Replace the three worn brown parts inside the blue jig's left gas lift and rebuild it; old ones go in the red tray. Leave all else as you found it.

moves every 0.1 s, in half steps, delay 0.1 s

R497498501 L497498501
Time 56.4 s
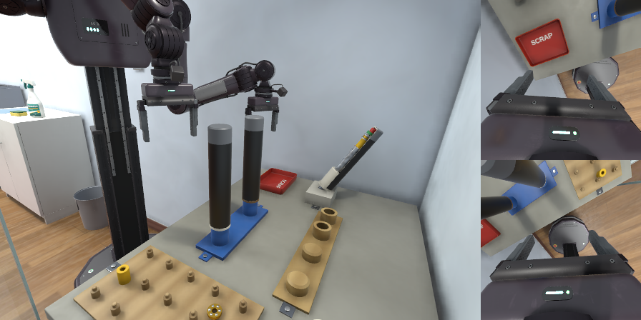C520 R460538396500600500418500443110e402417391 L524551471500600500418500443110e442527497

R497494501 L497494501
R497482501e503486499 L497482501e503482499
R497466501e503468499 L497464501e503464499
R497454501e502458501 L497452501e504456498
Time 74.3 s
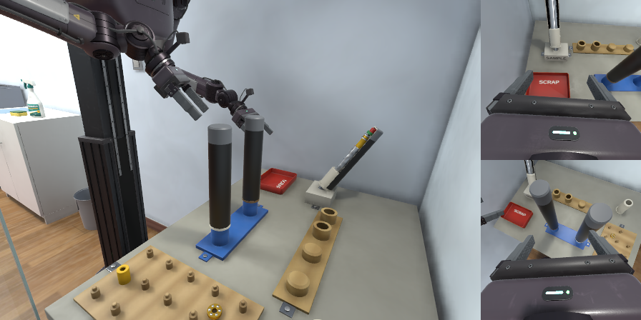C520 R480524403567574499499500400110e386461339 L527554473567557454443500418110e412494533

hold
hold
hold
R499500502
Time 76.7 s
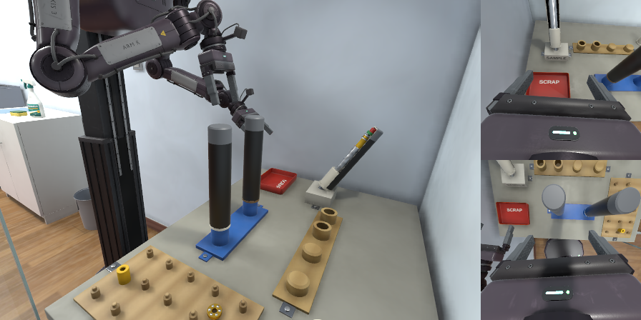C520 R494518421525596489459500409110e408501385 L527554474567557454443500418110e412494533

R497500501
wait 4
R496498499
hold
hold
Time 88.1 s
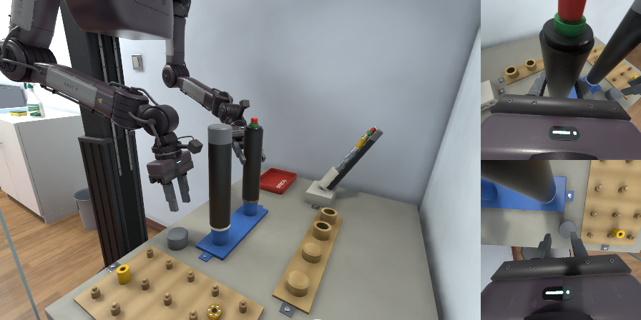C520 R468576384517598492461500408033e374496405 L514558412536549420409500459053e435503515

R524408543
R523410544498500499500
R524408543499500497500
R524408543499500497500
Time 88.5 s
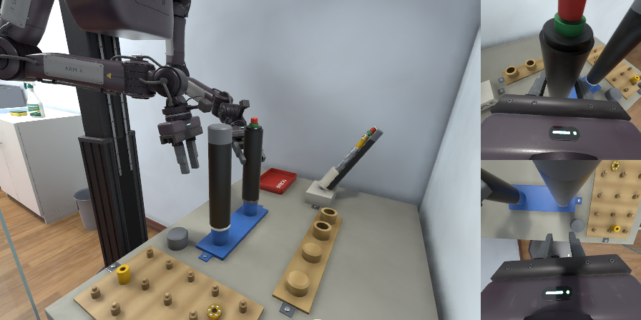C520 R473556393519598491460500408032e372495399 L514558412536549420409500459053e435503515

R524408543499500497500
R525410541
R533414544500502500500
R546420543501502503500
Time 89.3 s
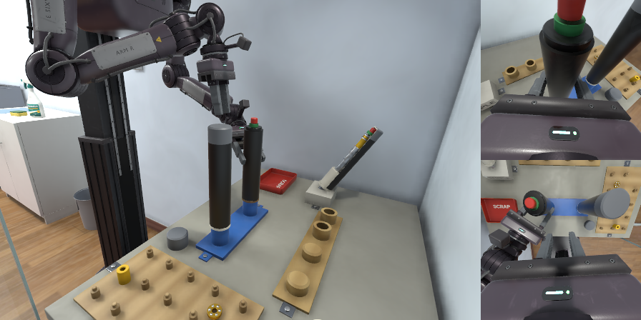C520 R495523410513599493458499409032e403502390 L514558412536549420409501459053e435503515

R582494518509502516500e604490567
R567500516507502512500e581484554
R542518509504500508500
R519536503
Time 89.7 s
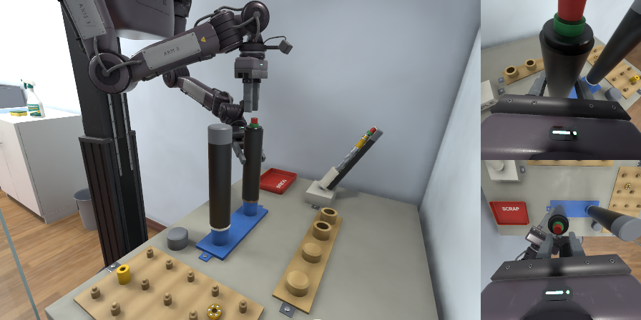C520 R512523414501600499457500410032e426501404 L514558412535549420409500460053e434503515

R504536501
R498526499
R496514499500500500500
hold
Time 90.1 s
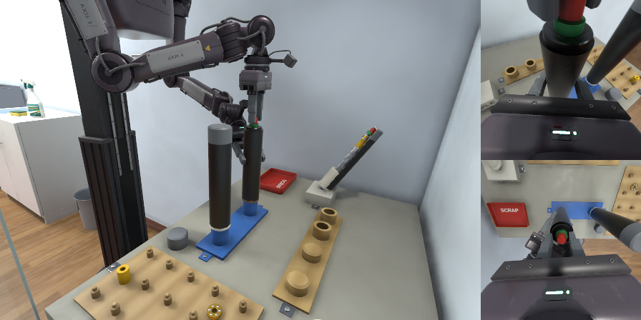C520 R514530414500600500457500410032e427500405 L514558412536549420409500460053e434503515

hold
R497498501500500500468
hold
hold
hold
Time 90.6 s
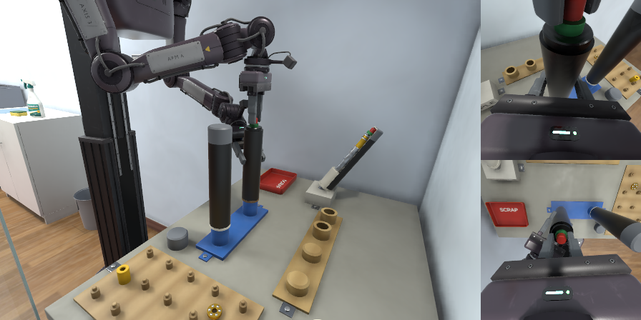C520 R513530414500600500457500410020e427500405 L514558412535549420409500460053e434503515

hold
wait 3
R499490502 L496508502
R499480502 L497516505
R500472500 L496524507
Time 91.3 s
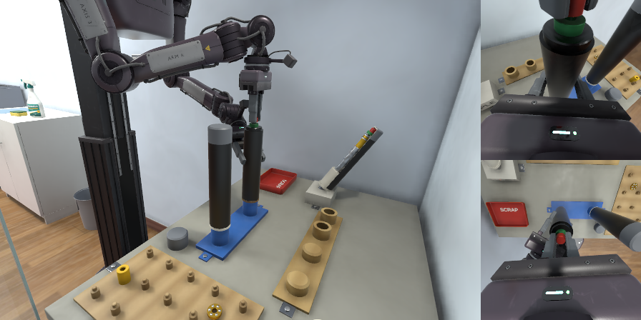C520 R513529415500600500457500409018e427500405 L514558412536549420409500460053e435503515

R498470499 L494530508
R494468498501500498500 L494532508
R483468496499500497500
R456482490496498492500 L494528508
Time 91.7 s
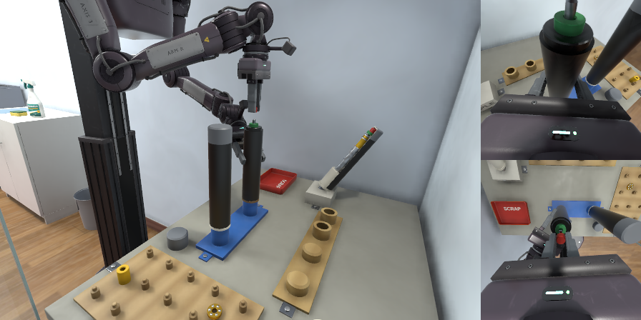C520 R512522415501600500457500410018e428500405 L514558412535548420408500460053e435503515

R429498484493496486500 L496524507
R411506482492496483500 L496520507
R402510480492496483500 L496518507
R408528479493494486500
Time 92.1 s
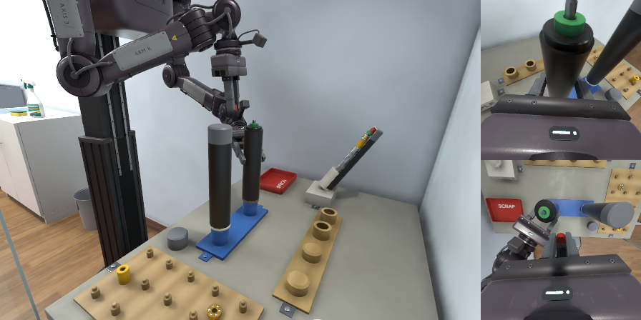C520 R496522411513599495460500408018e411503400 L514558412535548420408500460053e435503515

R420550480495494489500
R441574480498496496500 L497516505
R463592480501498506500
R477602480503498509500
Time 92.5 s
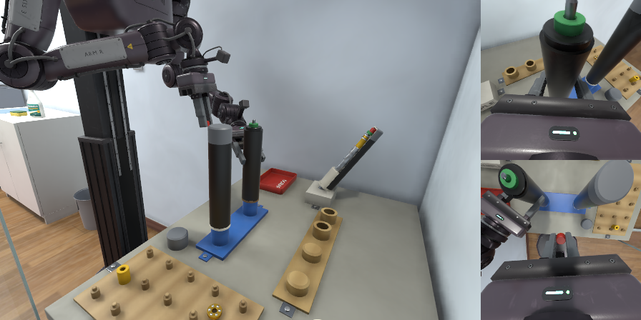C520 R480535406518598493463500407018e385499391 L514558412536548420408500460053e435503515

R483602482503498509500
R483602482503498509500
R483602482503498509500
R483602482503498509500
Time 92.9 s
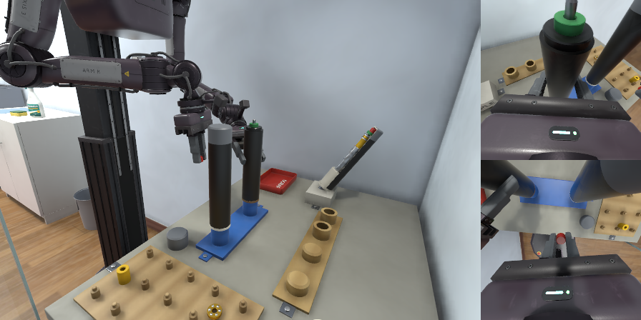C520 R476558401511599496465500406018e381498397 L514558412536548420409500460053e435503515

R485602480503496509500
R485600483503498509500
R487598484503498507500
R489596488503498507500
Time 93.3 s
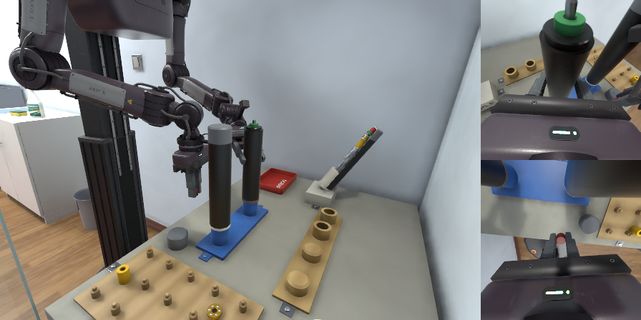C520 R473581397503600499466500406018e385500402 L514558412536548420409500460053e435503515

R491592492
R494576494
R497560498500500500500
R497540501
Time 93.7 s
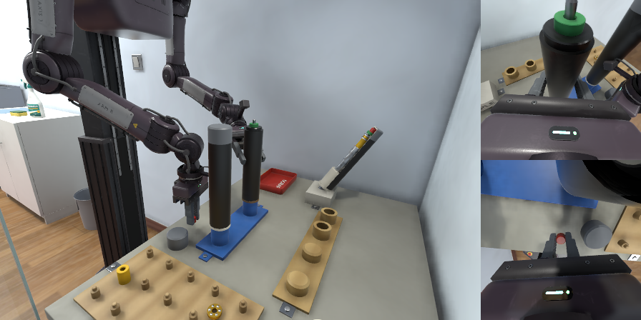C520 R472601395500600500467500406018e392501401 L514558412536548420409500460053e435503515

R499524502500500500513
R499510502
hold
hold
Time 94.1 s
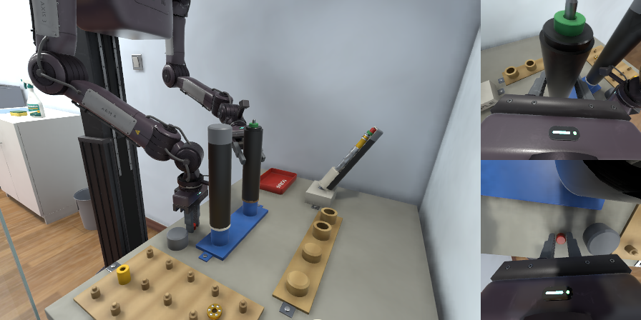C520 R471605395500600500467500406029e395502401 L514558412536548420409500460053e435503515

R502502504
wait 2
R502488504e494500494 L497512505
R502470504500500500507 L498508503
R502442501 L498506503
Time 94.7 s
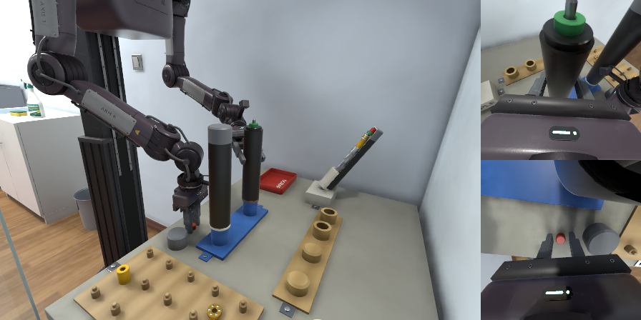C520 R472604395500600500467500406031e395502400 L514558412536548420409500460053e435503515

R499418504499500497500 L498502503
R503404509499502494500
R510398514497504493500
R513396516496504492500
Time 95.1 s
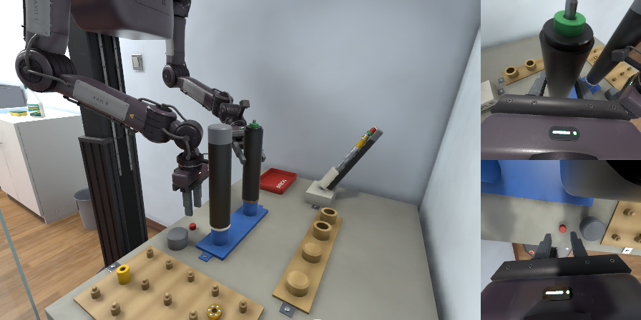C520 R473588396502600500467500406038e387500401 L514558412535548420409500460053e435503515

R514398519497504491500
R514398522497504491500
R513396521494506491500
R514396519495506489500
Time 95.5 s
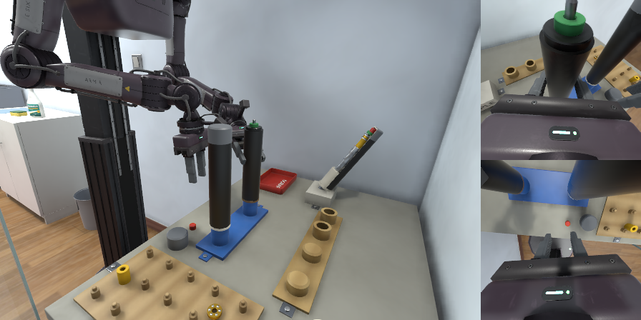C520 R476565400509600497464500407038e381498399 L514558412535548420409500460053e435503515

R515398520497504491500
R515396520497504491500
R518398519496506492500
R533408522498506496500
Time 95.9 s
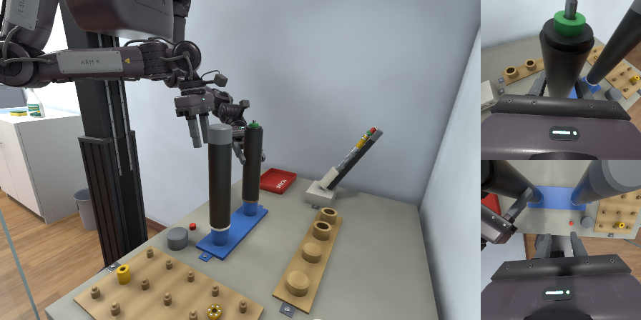C520 R479542405517598493460500408038e382498391 L514558412535549420409500460053e435503515

R552420523500508500500
R574444523504510508500
R588470523507510514500
R594484522509508518500
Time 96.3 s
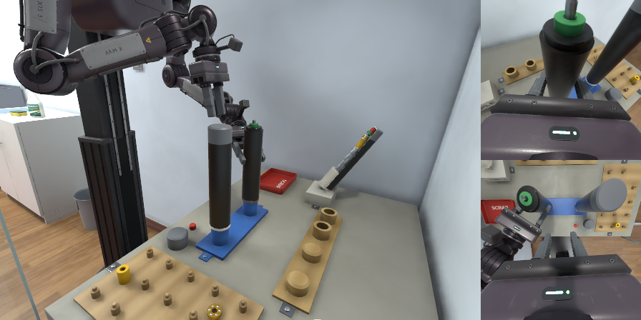C520 R488525409517598491455500411038e400502392 L514558412536549420409500460053e435503515

R589490518511508517500
R570502518508506513500
R547516512506504509500
R524532504
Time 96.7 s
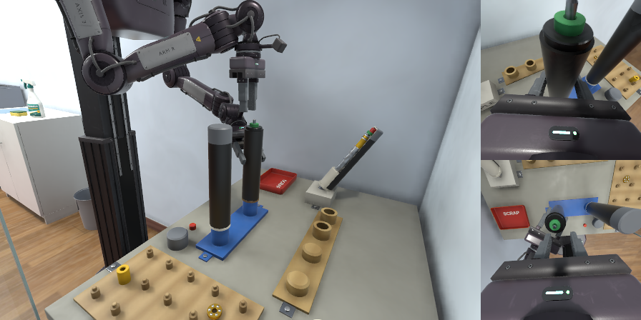C520 R509522413503600498449500414038e425501402 L514558412535549420408500460053e435503516

R506542499500502500500
R498538499
R497526501
R497512501
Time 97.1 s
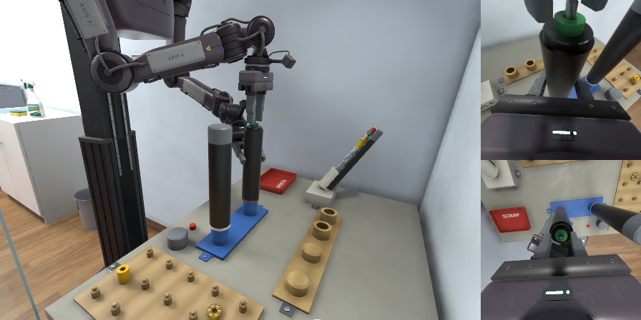C520 R514531414500600500448499415038e427500404 L514558412535549420409500460053e435503516

R497504501
hold
R497498501500500500462
hold
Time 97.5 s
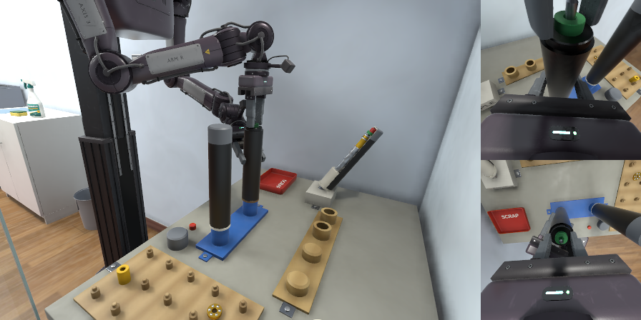C520 R513532414500600500448500415038e426500404 L514558412535549420409500460053e435503516

hold
hold
hold
hold
hold
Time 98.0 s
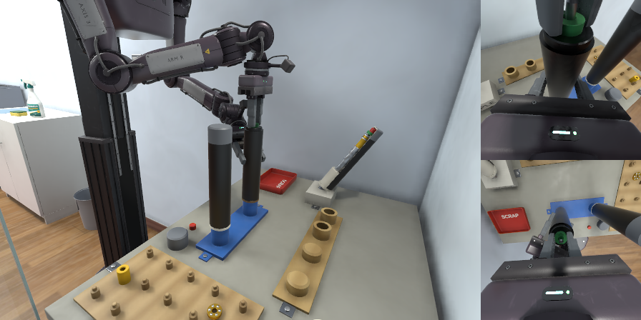C520 R513532414500600500448500415023e426500404 L514558412535549420409500460053e435503516

hold
R499486502
R497470501
R493454500
R482446498499500497500
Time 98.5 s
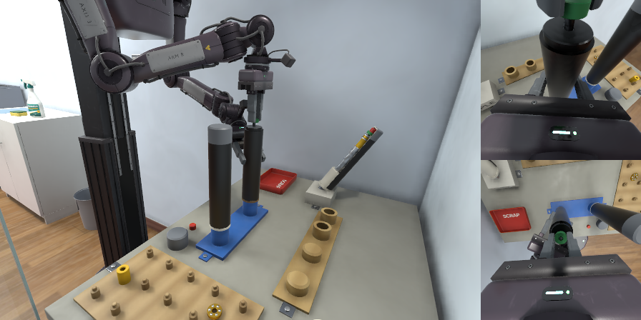C520 R513529414500600499448500415023e427500404 L514558412535549420409500460053e435503516

R455464492496500492500
R428490485492500487500
R409504482489500483500
R400512481489500483500
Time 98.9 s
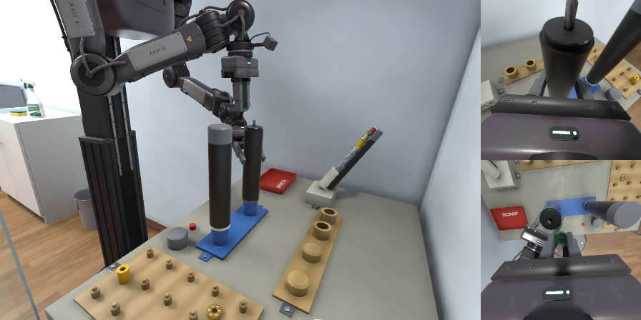C520 R502522412508600495448500415023e418502399 L514558412535549420408500460053e435503516

R402528480490500486500e379488448
R412546480492500490500e384476451
R431568480498500496500e405474470
R447586482502500504500e429480498
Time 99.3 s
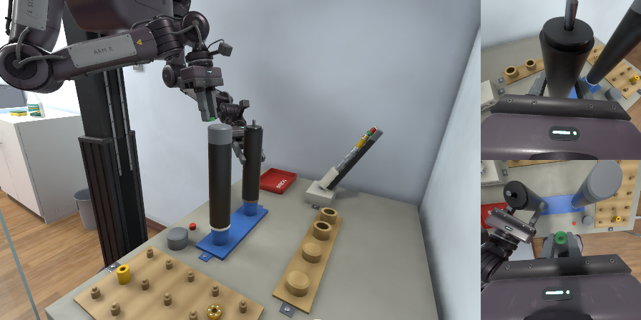C520 R482530407518598489448500415023e391500387 L514558412536549420409500460053e435503515

R459596482504502508500
R465600484506502509500
R467600485506500509500
R468600483504500508500
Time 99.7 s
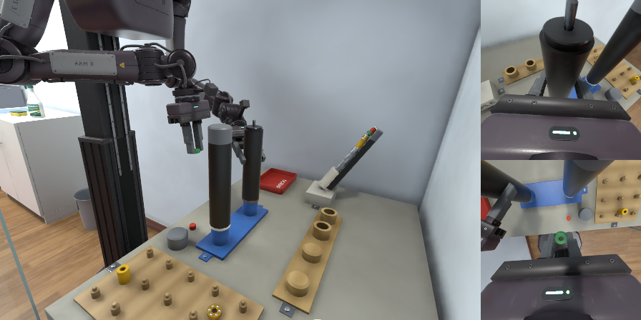C520 R473552403512599493447500415023e378496390 L514558412535549420409500460053e435503515

R468598483504500508500
R468600483505500511500
R470598484506500509500
R471598486504500508500
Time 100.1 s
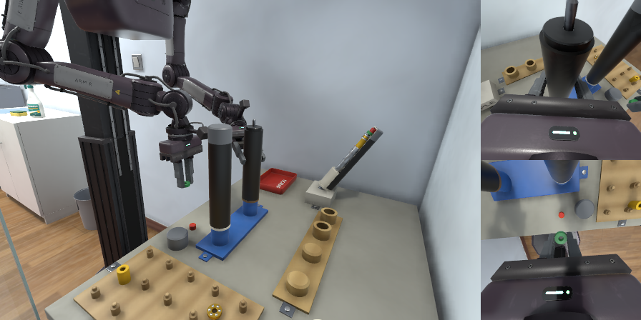C520 R466575399504600497447500415023e376497400 L514558412535549420409500459053e435503515

R476596489503500507500
R484590492502500504500
R489576498
R494560498
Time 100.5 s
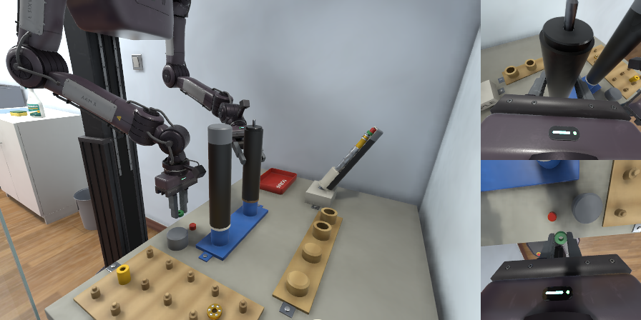C520 R462596396500600500447500415023e381499404 L514558412535549420409500460053e435503515

R498540499
R499522502500500500515
R499510502
hold
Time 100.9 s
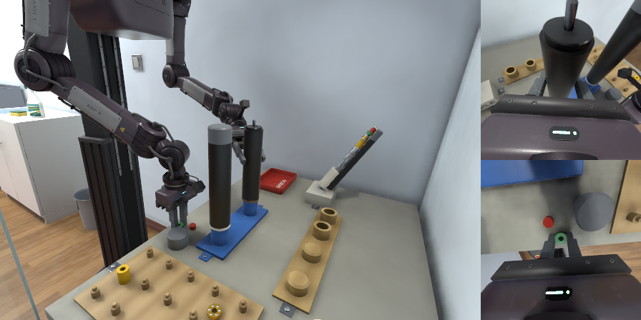C520 R461605396500600500447500415023e386500403 L514558412535549420409500460053e435503515

hold
hold
hold
hold
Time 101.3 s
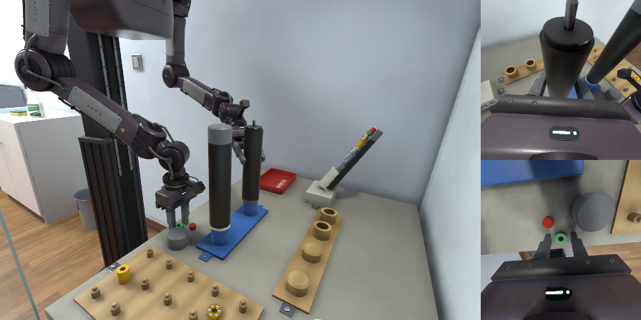C520 R461605396500600500447500415038e386500403 L514558412535549420409500460053e435503515

hold
R499484502
R499468502
R499448502499500497500
R505432503498498496528
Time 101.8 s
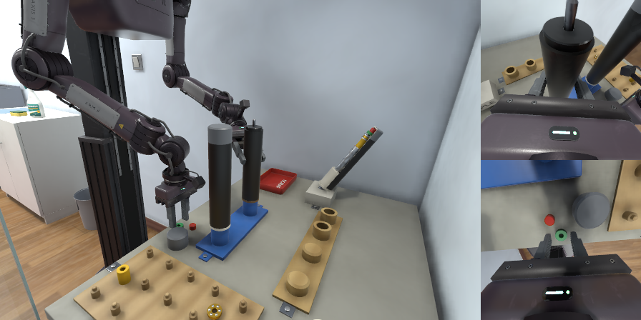C520 R462601396500600500447500415038e384500403 L514558412535549420409500460053e435503515

R515438510492496490500
R527456518488494482500e477488456
R537476524485492476500
R543488526484490470500
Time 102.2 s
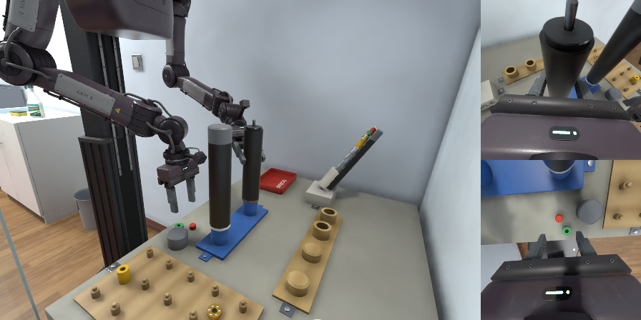C520 R466588399511599493451500413066e378497399 L514558412535549420409500460053e435503515

R544494527485488468500
R542496528485488468500
R542496528483490467500
R542496531483490467500
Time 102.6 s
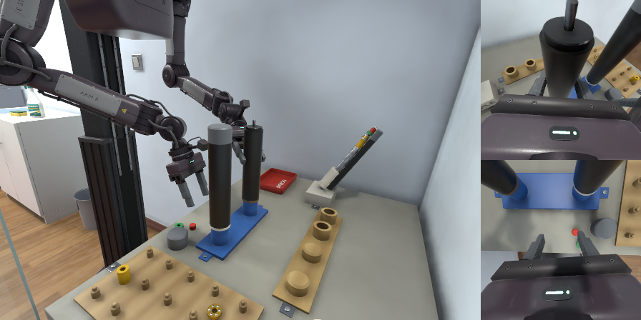C520 R475587404532594485457501410066e380497389 L514558412535549420409500460053e435503515

R542496531485490468500
R542494531487490469500
R542494531488490468500
R544494532489490466500
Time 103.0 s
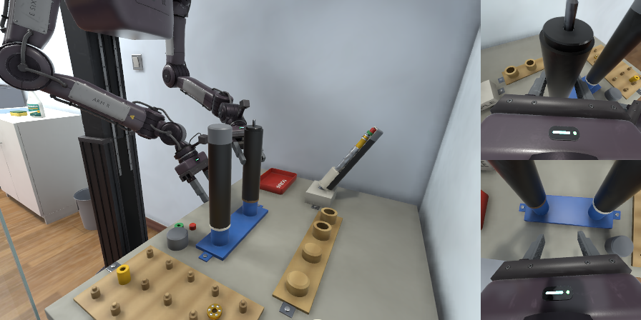C520 R486586412558579478465500406066e385499390 L514558412535549420409500460053e435503515

R549498528488490468500
R551502524490490472500
R559508513494492477500
R565516500496496485500
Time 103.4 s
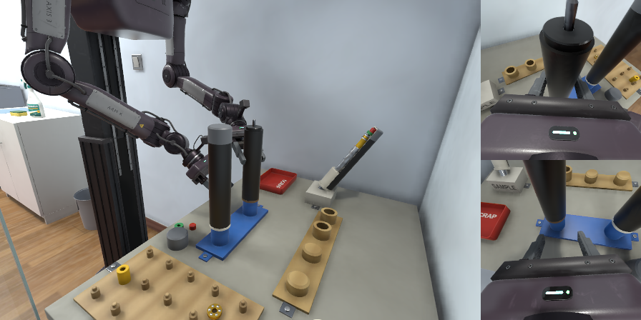C520 R497586417576561478472500404066e393501396 L514558412535549420409500460053e435503515

R562522491
R552520487
R537514491
R521508494
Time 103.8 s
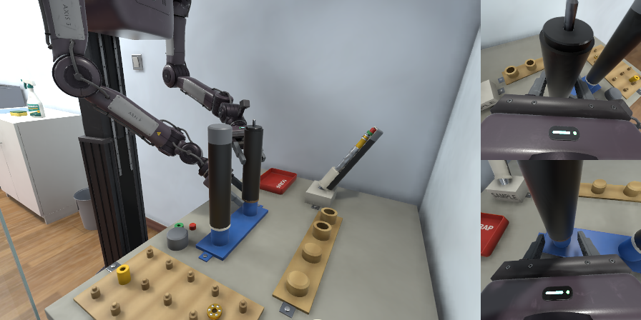C520 R509591416579557478473500404066e405503401 L514558412535549420409500460053e435503515

R509504497
R501500498
hold
hold
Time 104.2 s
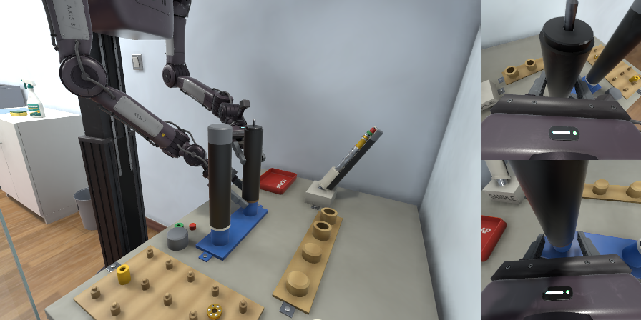C520 R513592415579558478473500404066e408503402 L514558412535549420409500460053e435503515

hold
R499500502501500498460
R499500502501500498460
R500498500500500500460
R498498499
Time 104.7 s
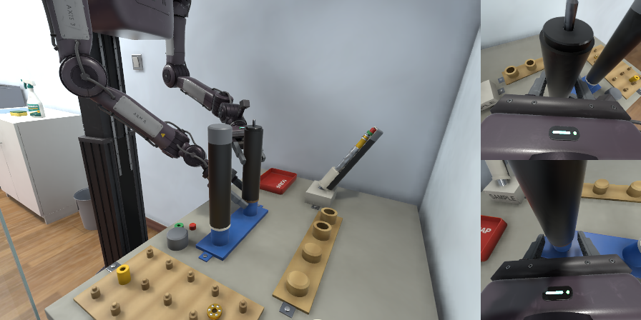C520 R513592415579557478473500404066e408503402 L514558412535549420409500460053e435503515

R498498499500500500460
R497500501500500500460
R497500501500500500490 L498500503
R497506501500500500490 L498492503
R497512501500500500490 L498482503
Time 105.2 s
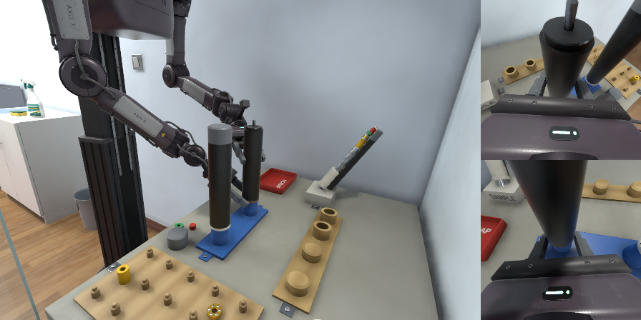C520 R513592415579557478473500404052e408503402 L514558412535549420409500460053e435503515

R497518501 L499470502
R497522501501500503500 L499454502
L501434498
R496524499 L502414494
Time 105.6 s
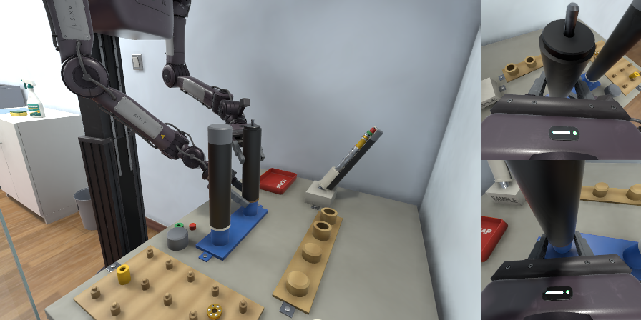C520 R513592415581554478474500403052e409503403 L514557413534554423408501460053e435503516

L501398496
L499372502
L500372500
R494524501 L503386495
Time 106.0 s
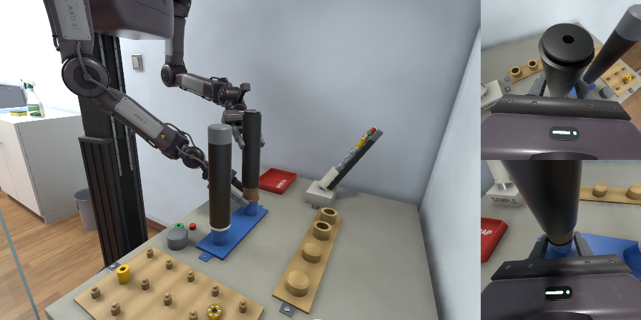C520 R513592415581554478473501404052e409503403 L513547414534555424409500459053e432502518

R494520501 L506406492
R494514501 L506418492e502502487
R497504501 L500462500e501502488
R497498501
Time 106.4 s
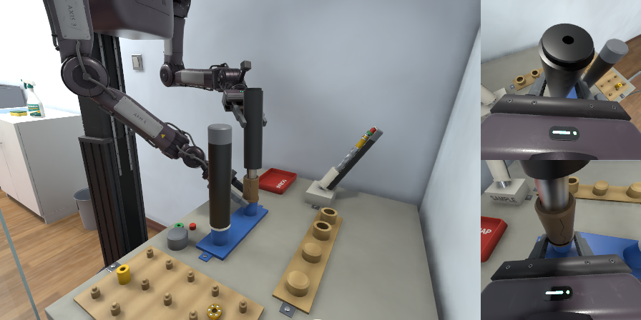C520 R513592415580556478473501404052e409503402 L513531413534552421408500460053e431502518

hold
hold
hold
hold
L499494502
